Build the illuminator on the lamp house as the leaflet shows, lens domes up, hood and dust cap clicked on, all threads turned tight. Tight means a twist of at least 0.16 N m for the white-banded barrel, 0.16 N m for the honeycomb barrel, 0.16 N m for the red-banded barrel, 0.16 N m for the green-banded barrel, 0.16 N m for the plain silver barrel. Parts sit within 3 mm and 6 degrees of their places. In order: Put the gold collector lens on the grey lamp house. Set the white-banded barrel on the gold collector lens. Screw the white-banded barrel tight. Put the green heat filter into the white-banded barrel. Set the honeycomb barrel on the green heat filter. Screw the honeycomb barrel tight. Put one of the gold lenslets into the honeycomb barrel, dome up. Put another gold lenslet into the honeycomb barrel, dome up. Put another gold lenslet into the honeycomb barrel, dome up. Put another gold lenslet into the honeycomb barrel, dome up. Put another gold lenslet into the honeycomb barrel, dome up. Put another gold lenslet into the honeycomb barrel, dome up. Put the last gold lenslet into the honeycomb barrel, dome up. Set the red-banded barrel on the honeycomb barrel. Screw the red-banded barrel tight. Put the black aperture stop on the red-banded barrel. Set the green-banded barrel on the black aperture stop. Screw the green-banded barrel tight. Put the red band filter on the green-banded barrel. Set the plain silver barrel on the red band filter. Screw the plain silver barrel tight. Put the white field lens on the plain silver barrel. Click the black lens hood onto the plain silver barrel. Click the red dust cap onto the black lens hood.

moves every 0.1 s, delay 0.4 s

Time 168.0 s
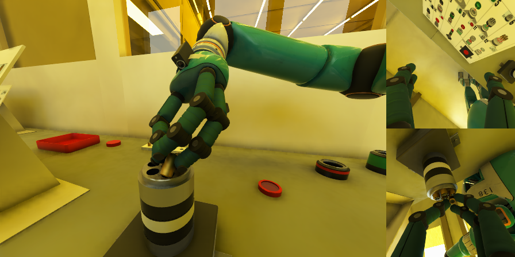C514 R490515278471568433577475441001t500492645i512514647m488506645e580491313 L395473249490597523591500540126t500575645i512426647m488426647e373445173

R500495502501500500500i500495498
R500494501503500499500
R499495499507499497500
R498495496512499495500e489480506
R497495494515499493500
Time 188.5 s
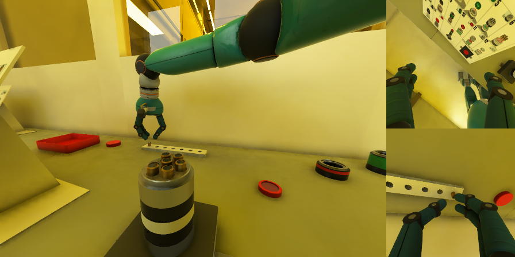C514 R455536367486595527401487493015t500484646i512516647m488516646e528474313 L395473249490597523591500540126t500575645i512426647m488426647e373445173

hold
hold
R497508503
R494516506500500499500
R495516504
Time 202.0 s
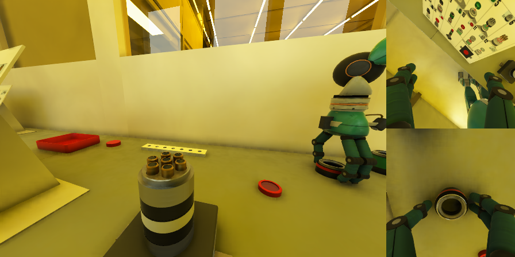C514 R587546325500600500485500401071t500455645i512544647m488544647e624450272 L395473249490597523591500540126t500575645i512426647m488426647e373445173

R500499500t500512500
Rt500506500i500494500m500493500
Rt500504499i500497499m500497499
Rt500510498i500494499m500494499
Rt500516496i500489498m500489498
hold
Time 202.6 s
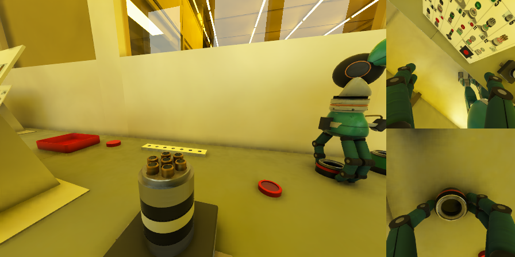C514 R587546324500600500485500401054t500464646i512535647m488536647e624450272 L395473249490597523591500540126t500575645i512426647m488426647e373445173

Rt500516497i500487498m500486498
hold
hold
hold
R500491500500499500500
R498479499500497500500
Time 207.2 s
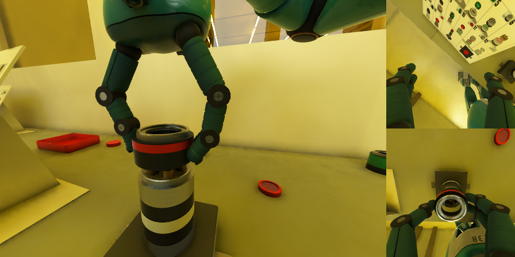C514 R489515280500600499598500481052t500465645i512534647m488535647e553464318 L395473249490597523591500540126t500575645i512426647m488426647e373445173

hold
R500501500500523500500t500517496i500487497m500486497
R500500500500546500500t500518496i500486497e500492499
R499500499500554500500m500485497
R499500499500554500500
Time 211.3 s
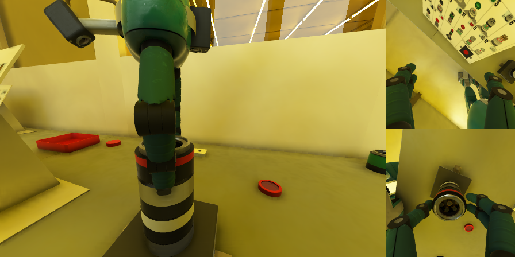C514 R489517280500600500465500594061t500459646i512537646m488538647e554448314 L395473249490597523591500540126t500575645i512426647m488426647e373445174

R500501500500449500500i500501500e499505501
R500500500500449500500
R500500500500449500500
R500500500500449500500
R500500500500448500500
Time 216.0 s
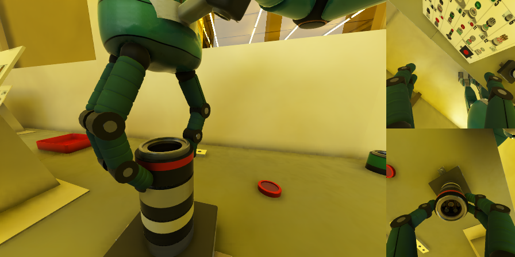C514 R489517279500600500426500432052t500465645i512534646m488535646e554457317 L395473249490597523591500540126t500575645i512426647m488426647e373445173

R498499503501551501500
R499499504500551500500
R499499504500552500500
R500499503501552500500e501490497
R500499503501551500500
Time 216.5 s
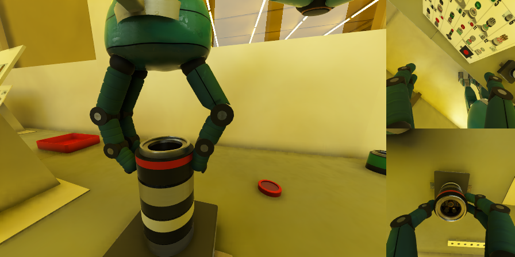C514 R489517279500600500406500533052t500465645i512533646m488534646e554451316 L395473249490597523591500540126t500575645i512426647m488426647e373445174

R500499503501551500500
R501499503501552500500e500489496
R501499503501552500500
R501499502501548500500
R501499502500530500500
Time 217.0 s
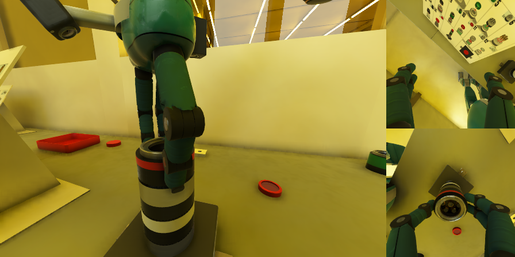C514 R489517279500600499476500597052t500464645i512533646m488534646e554448315 L395473249490597523591500540126t500575645i512426647m488426647e373445174

hold
hold
hold
R500500500500500500500
hold
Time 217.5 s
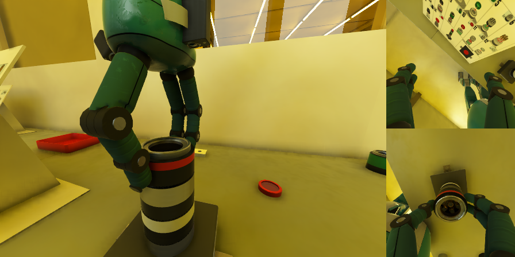C514 R489517280500600499540501591052t500464645i512532646m488534646e554445313 L395473249490597523591500540126t500575645i512426647m488426647e373445173

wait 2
R501499501t500512498i500493499m500492499
R501499501501499500500t500502500i500499500m500499500
R501499501501496500500t500499500i500501500m500501500
R501500501500491500500t500498500i500503500m500503500
R500501501500475500500t500497500i500504500m500504500
R500500501500458500500
R501500500500450500500
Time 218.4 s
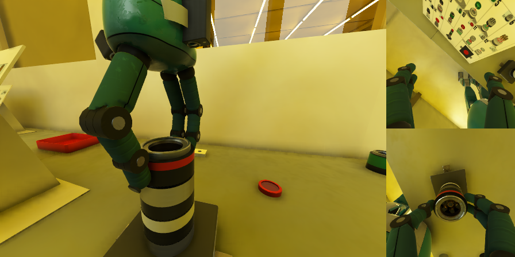C514 R489517280500600500538500592054t500462646i512533646m488535646e554445313 L395473249490597523591500540126t500575645i512426647m488426647e373445173

R500500500500448500500e500506502
R500500500500448499500
R500500500500449500500
R500500500500449500500
R500500500500448500500t500501500i500501500
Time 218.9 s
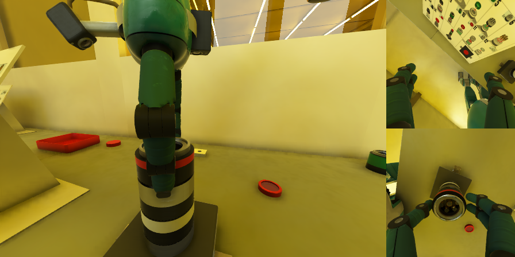C514 R489517280500600500465500594061t500459646i512537646m488538646e554448315 L395473249490597522591500540126t500575645i512426647m488426647e373445173

R499500500500449500500e498506501
R500500500500449499500
R500500500500449499500i500501500
R500501500499449500500
R500500500499448500500e500506501
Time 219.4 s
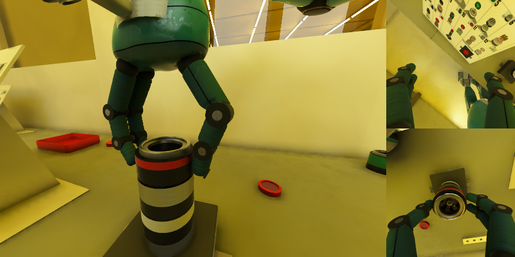C514 R489517280500600500403500523061t500460646i512537646m488538646e554453316 L395473249490597523591500540126t500575645i512426647m488426647e373445173

R500500500500448500500
R500500499500449500500
R500500499500449500500
R500500500500449500500e499505501
R500500500500449500500
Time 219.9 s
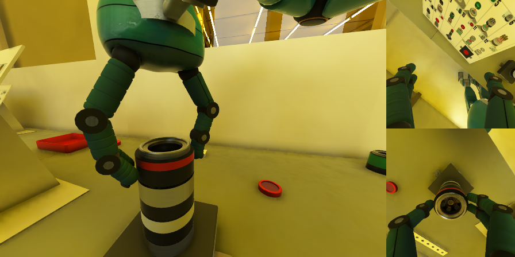C514 R489517280500600500427500431061t500460646i512538646m488538646e554457317 L395473249490597523591500540126t500575645i512426647m488426647e373445173

R500500500500449500500
R500500500500448500500
R500500500500449500500
R500500500500449500500e499504500
R500500500500449500500
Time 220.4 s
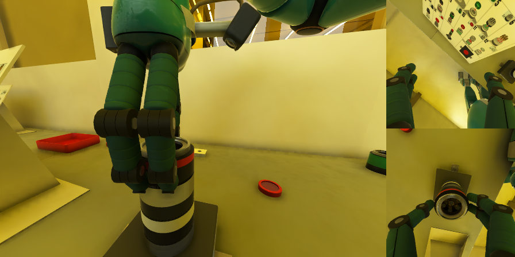C514 R489517280500600500517500401061t500460646i512538646m488538646e553461318 L395473249490597523591500540126t500575645i512426647m488426647e373445173

R500500500500449500500
R500501500500448500500
R500500500500452500500
R500500500500470500500
R500500500
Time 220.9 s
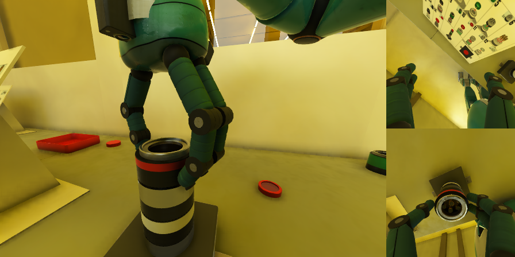C514 R489517280500600500591500459061t500460646i512538646m488538646e553465318 L395473249490597523591500540126t500575645i512426647m488426647e373445173

hold
hold
Rt500505499i500495500m500495500
hold
Rt500505500m500495500
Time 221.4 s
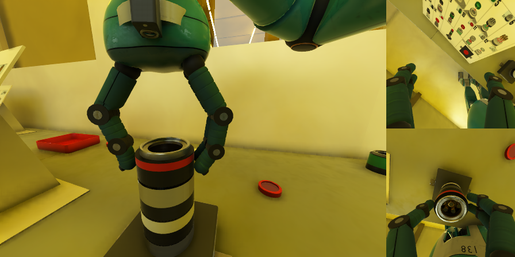C514 R489517280500600500600500504061t500460646i512538646m488538646e553467318 L395473249490597523591500540126t500575645i512426647m488426647e373445173

R500500500500502500500t500501500i500499500m500501500
R500500500500504500500t500506499i500496499m500495499
R500500500500508500500t500513498i500491499m500490499
R500500500500525500500t500518496i500486498m500485498e500492499
R500500500500543500500
R500500500500550500500t500518496i500486498m500484497
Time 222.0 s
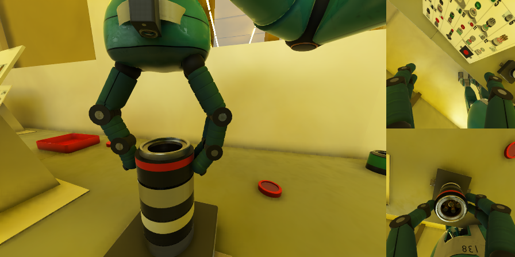C514 R489517280500600500600500502055t500463645i512535646m488536647e553467318 L395473249490597523591500540126t500575645i512426647m488426647e373445173

R499500500500551500500
R499500500500551500500
R499500500500551500500
R499500500501551500500e500490499
R498500500501551500500
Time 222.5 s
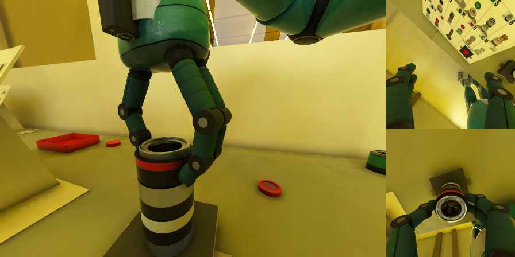C514 R489517280500600500574500433052t500466645i512534646m488535647e553464318 L395473249490597523591500540126t500575645i512426647m488426647e373445173

R498499500500552500500
R498499501500552501500
R498500501501552501500
R498500501501551500500e500490498
R497499502501551500500
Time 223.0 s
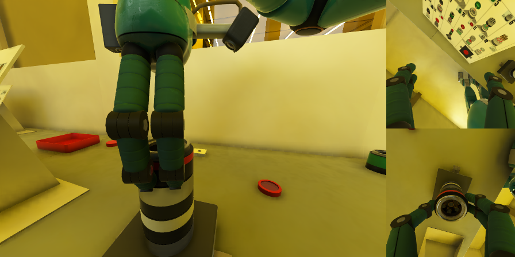C514 R490517280501600499485499401052t500466645i512534647m488535647e553460317 L395473249490597523591500540126t500575645i512426647m488426647e373445174

R497499502501552500500
R498500503501552501500
R498499503501552501500e502491498
R498499503501551500500
R499500503501551500500
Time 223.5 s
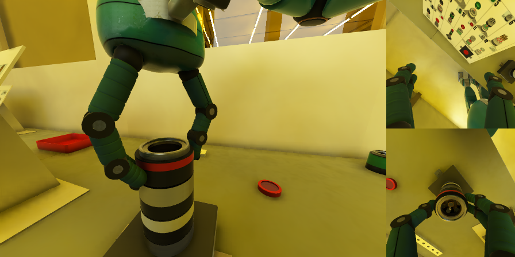C514 R489517279501600499410500457052t500465645i512533647m488535646e554456317 L395473249490597523591500540126t500575645i512426647m488426647e373445174

R499499503501552500500e501491498
R499499504500552500500
R500499504500551500500
R500499503501551500500e502490498
R500499503501552500500
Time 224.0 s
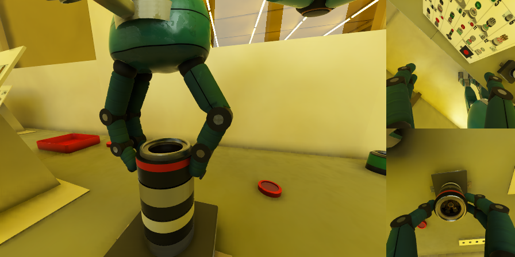C514 R489518279500600500415500552052t500465645i512533647m488534647e554452316 L395473249490597523591500540126t500575645i512426647m488426647e373445173

R501499503501552500500
R501499502501552500500e500489496
R501499502501548500500
R501499502500529500500
R501499501500510500500
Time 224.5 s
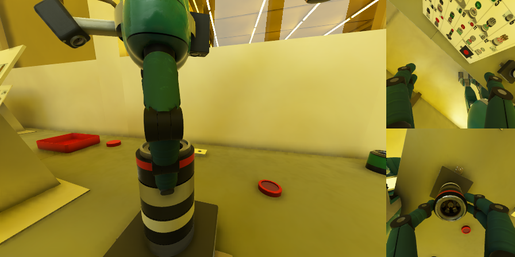C514 R489517280500600499496501600052t500464646i512532647m488534647e554447314 L395473249490597523591500540126t500575645i512426647m488426647e373445174

hold
hold
Rt500515497i500491498m500490498
Rt500505499i500497499m500497499
R501500501500496500500t500499500i500501500m500501500
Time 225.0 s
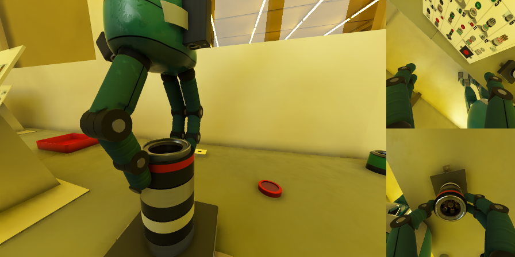C514 R489518280500600499541501591052t500464646i512532647m488534647e554445313 L395473249490597523591500540126t500575645i512426647m488426647e373445173

R500500501500491500500t500498500i500502500m500502500
R500500501500475499500t500497500i500503500m500503500
R501501500500458499500i500504500m500504500
R501501500500450500500t500498500e500506502
R500500500500450500500
R500500500500450500500
R500500500500450500500t500501500i500502500
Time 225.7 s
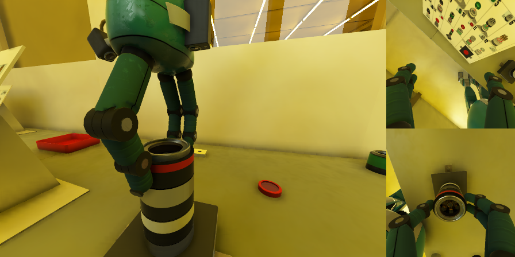C514 R489518280500600499514501599058t500460646i512535647m488536646e554447314 L395473249490597523591500540126t500575645i512426647m488426647e373445173

R500500500500450500500
R500500500500450500500e499506501
R500500500500450500500
R500500500499450500500
R500500500499450499500
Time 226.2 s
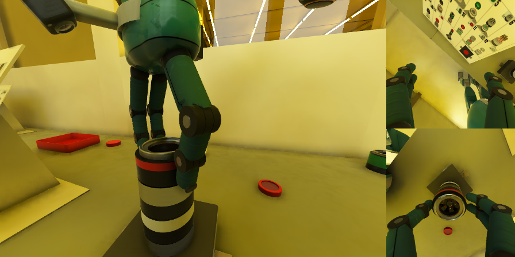C514 R489517280500600500427500568062t500459646i512538647m488538646e554451316 L395473249490597523591500540126t500575645i512426647m488426647e373445174

R500500500500450500500e497505500
R500500500500450500500
R500500500500450500500
R500500500500450500500
R500500500500449500500
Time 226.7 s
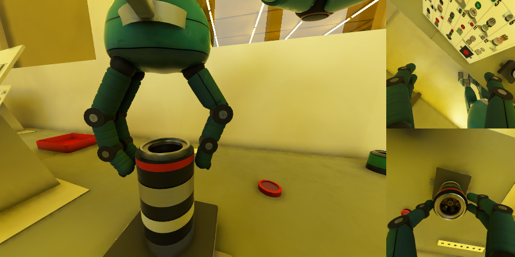C514 R489517280500600499402500479062t500460646i512538647m488538646e554455316 L395473249490597522591500540126t500575645i512426647m488426647e373445173

R499500500500449500500e499505501
R500500500500450500500
R500500500500450500500
R500500500500450500500
R500500500500451500500
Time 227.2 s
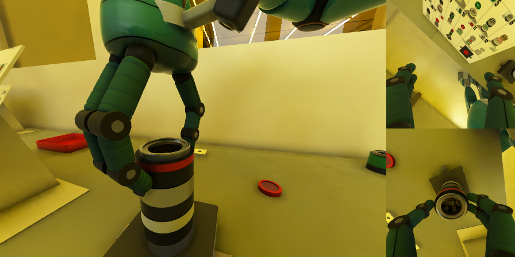C514 R489518280500600500462500408062t500460646i512539647m488538646e554459317 L395473249490597523591500540126t500575645i512426647m488426647e373445173

R500500500500454500500e499503500
R500500500500471500500
R500500500500490500500
hold
hold
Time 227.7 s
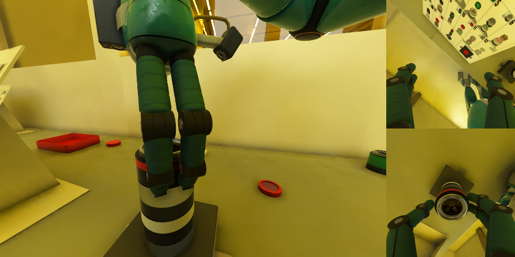C514 R489518280500600500552500415062t500460646i512539647m488538646e553463318 L395473249490597523591500540126t500575645i512426647m488426647e373445173

Rt500504500i500496500m500496500
Rt500505500i500495500m500495500
R500500500500501500500t500505500i500495500
R500500500500502500500t500505500i500499500m500501500
R499500500500504500500t500501500m500499500
R499500500500509500500t500507498i500495499m500494499
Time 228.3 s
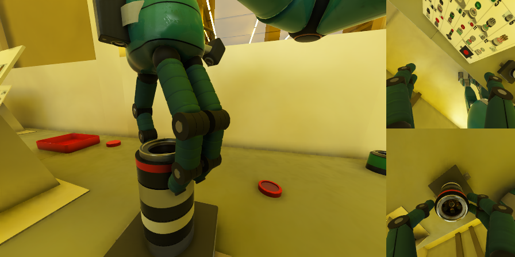C514 R489518280500600500566500425059t500461646i512537647m488538647e553463318 L395473249490597523591500540126t500575645i512426647m488426647e373445173

R500500500500526500500t500513497i500488498m500488498
R500500500500544500500t500518495i500484497m500485497
R500499500501552500500t500517496
R500499500501554500500t500518496i500484497m500485498e500490499
R499499500500554500500
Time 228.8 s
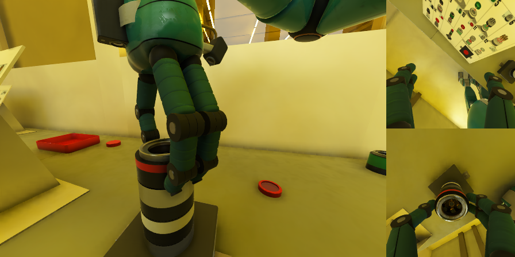C514 R489518280500600500556500417053t500465645i512536647m488536646e553463318 L395473249490597523591500540126t500575645i512426647m488426647e373445173

R499499500500554500500
R499499501500554500500
R499499501501554501500e502490498
R499499501501554500500
R499499501500555500500
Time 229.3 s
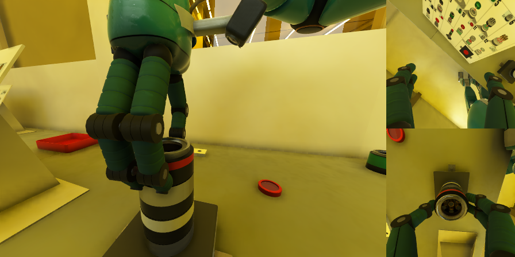C514 R489517280500600500461500408051t500466645i512534646m488534646e553458317 L395473249490597523591500540126t500575645i512426647m488426647e373445174

R498499501500555500500e500491498
R499499502501554500500
R499499502501554500500
R499499502501554500500i500487497m500488497
R499499502501554501500e501489497
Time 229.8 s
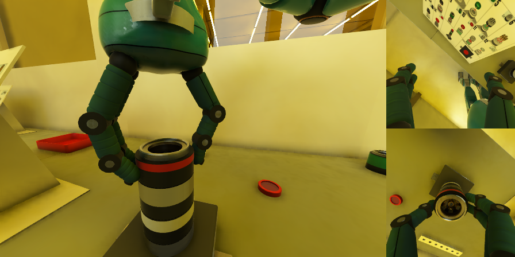C514 R489518280500600499401500487051t500465645i512534646m488534647e554454316 L395473249490597523591500540126t500575645i512426647m488426647e373445174

R499499502500553501500
R499499502500546500500
R499499502501538500500
R499499502501528500500
R499499502500520500500
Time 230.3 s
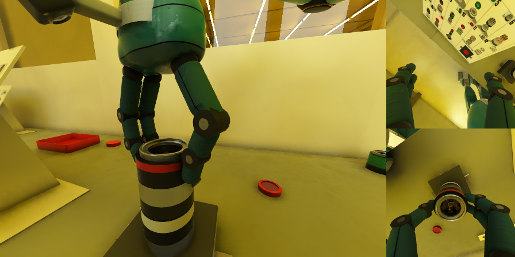C514 R489518279500600500437500578051t500465646i512533646m488533646e554450315 L395473249490597523591500540126t500575645i512426647m488426647e373445173

R499499502500511501500
hold
R499499502501501500500
hold
R500500500500500500500
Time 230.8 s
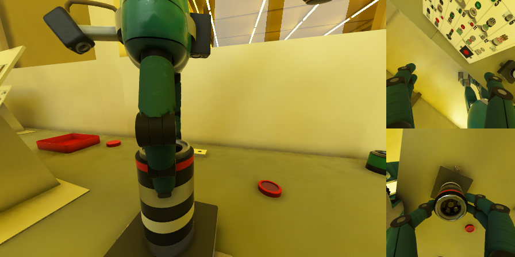C514 R489518279500600499489501599051t500465646i512533646m488533646e554448315 L395473249490597523591500540126t500575645i512426647m488426647e373445173

hold
hold
hold
Rt500517496i500489498m500489498
Rt500507499i500495500m500496500
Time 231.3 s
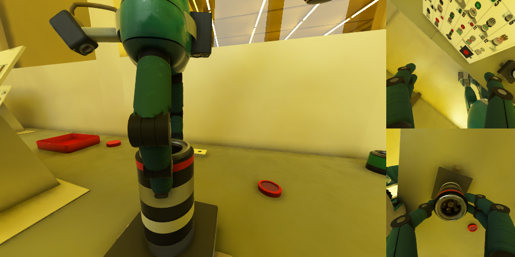C514 R489518279500600499489501599051t500465646i512533646m488534646e554448315 L395473249490597523591500540126t500575645i512426647m488426647e373445173

Rt500499500i500501500m500501500
Rt500498500i500502500m500502500
Rt500497500i500503500m500503500
Rt500497500i500504500m500504500
Rt500495500i500505500m500504500
Rt500497500
Rm500502500
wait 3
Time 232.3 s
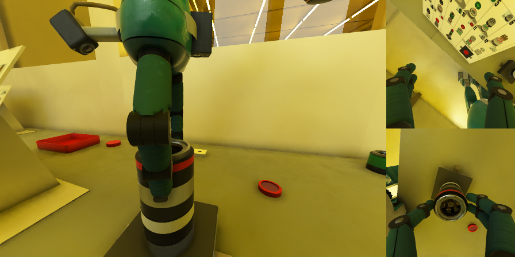C514 R489518279500600499490501599062t500459646i512539647m488539647e554448315 L395473249490597523591500540126t500575645i512426647m488426647e373445173

R500495501
R499489502
R499482502500501500500
R502477502501499500500
R512472507502487500500
R522470514503474501500
R530472518504468501500
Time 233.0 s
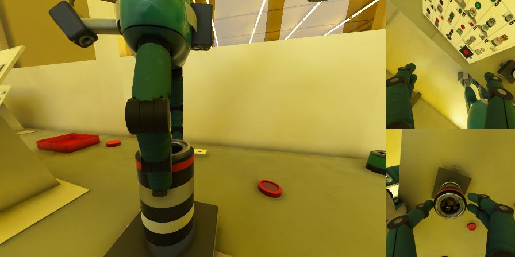C514 R489516280500600499490501599064t500459646i512540646m488540647e555447314 L395473249490597523591500540126t500575645i512426647m488426647e373445173

R534476520504467500500
R535478521505467499500
R535479522505467498500
R535479522505466498500e544499481
R535480522505466498500
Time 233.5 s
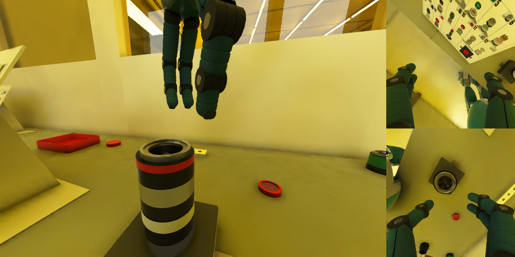C514 R500499287497600505453494588064t500459646i512540646m488540647e573443310 L395473249490597523591500540126t500575645i512426647m488426647e373445173

R536480522506467497500
R536480523506467496500
R536480523506467496500
R536481522507467496500
R536481522507467495500
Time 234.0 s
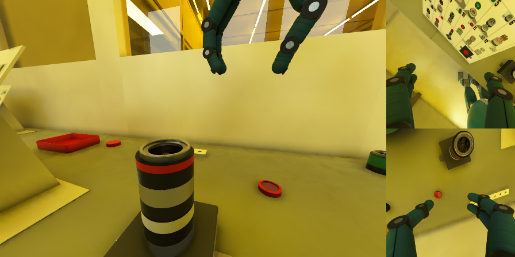C514 R519488299494599512410489542064t500459646i512540646m488540647e597444300 L395473249490597523591500540126t500575645i512426647m488426647e373445173

R534482521507468495500
R527486517505475496500
R518491511504484497500
R508496505502492498500
hold
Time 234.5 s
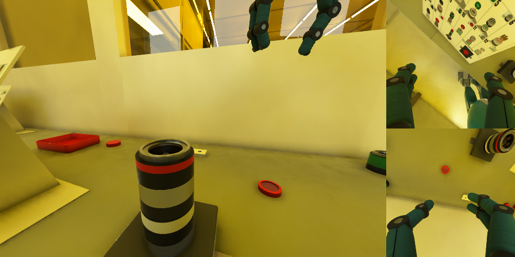C514 R539477312491598520402495480064t500459646i512540646m488540647e614445285 L395473249490597523591500540126t500575645i512426647m488426647e373445173

hold
hold
R500500500 B501502498
B504507494
B507512490
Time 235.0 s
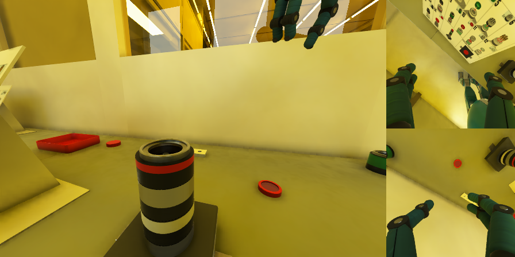C514 R546473316490597522409500459064t500459646i512540646m488540647e617446282 L395473249490597523591500540126t500575645i512426647m488426647e373445173

B510516487
B513521484
B515524480
B517527477
B519530475
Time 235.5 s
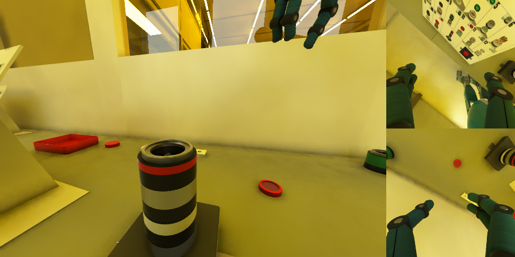C514 R546473316490597523409500459064t500459646i512540646m488540647e616446281 L395473249490597523591500540126t500575645i512426647m488426647e372445174

B520533473
B521535471
B522535470
B523535470
B523535471
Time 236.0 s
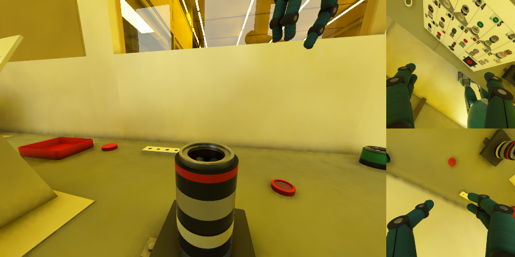C514 R546473316490597523409500460064t500459646i512540646m488540647e615446281 L395473249490597523591500540126t500575645i512426647m488426647e371445175

B522535471
B521534472
B519532474
B518528476
B516525479
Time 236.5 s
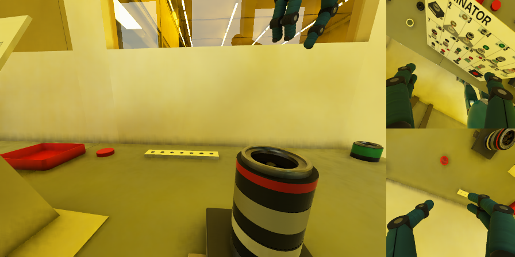C514 R546473316490597523409500460064t500459646i512540646m488540647e617446282 L395473249490597522591500540126t500575645i512426647m488426647e373445173

B513522482
B511518485
B508513489
B505509493
B502504496
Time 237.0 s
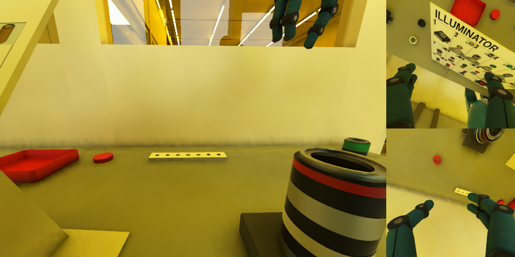C514 R546473316490597523409500460064t500459646i512540646m488540647e617446282 L395473249490597522591500540126t500575645i512426647m488426647e374445173

hold
hold
hold
hold
L491499503500498499500t500498500i500502500m500502500
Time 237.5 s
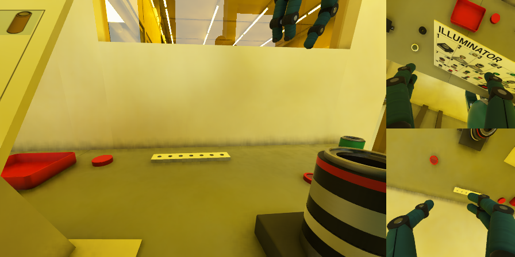C514 R546473316490597523409500460064t500459646i512540646m488540647e617446282 L395473249490597522591500540126t500575645i512426647m488426647e374445173

L482498508499495498500t500490500i500510500m500510500
L470498514498492498500t500488500i500512500m500512500
L459498518498490497500t500489500i500511500m500511500
L454500520499488497500t500492500i500511500m500511500
L454503520498488497500t500494500i500511500m500511500
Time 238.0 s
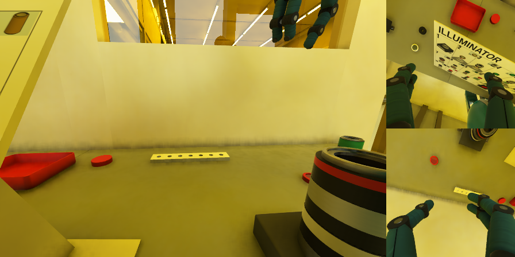C514 R546473316490597523409500460064t500459646i512540646m488540647e617446282 L393473250491597522591499543126t500574646i512427647m488427647e373445174

L455506520498488497500t500495500i500511500m500511500
L456511520498488498500t500494500i500511500m500511500
L457517519498487498500t500493500i500511500m500511500
L459522517498487498500t500492500i500511500m500511500
L463529516498488499500t500492500i500510500m500510500
